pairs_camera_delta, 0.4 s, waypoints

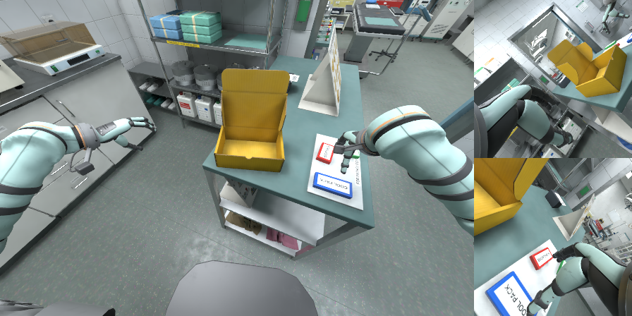R 304 -4 461, 10 64 77, 25 -76 60, 81, tips 13 -11 103, 18 88 105, 4 90 105. L -276 -59 478, 35 24 91, -57 82 -1, 56, tips 13 -5 105, 18 -73 105, 3 -73 105. Base. Camera 1344, -1 -62 -78

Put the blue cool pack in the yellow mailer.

R: position x=+10 y=+48 z=+18 rotation rx=-0.1 ry=+4.5 rz=+5.8 grip=-6 thumb thumb_x=+0 thumb_y=+6 thumb_z=+2 index index_x=+0 index_y=-5 index_z=+1 middle middle_x=+0 middle_y=-3 middle_z=+0 | L: position x=+0 y=+0 z=+0 rotation rx=-0.1 ry=-0.1 rz=-0.1 grip=+1 thumb thumb_x=+0 thumb_y=+0 thumb_z=+0 index index_x=+0 index_y=+1 index_z=+0 middle middle_x=+0 middle_y=+1 middle_z=+0 | base forward=+0 left=+0 turn_left=+0.0
